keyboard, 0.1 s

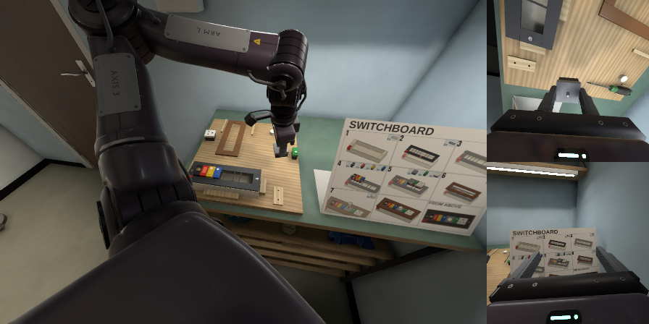R 441 219 79, 35 7 93, 93 -11 -35, 110. L 123 359 403, 15 97 18, -6 -17 98, 43. Base. Head 50 47. Camera 1365, 0 73 68, 100 0 0

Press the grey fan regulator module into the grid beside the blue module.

R> w1 L> a21 s6 i1 e1 x10
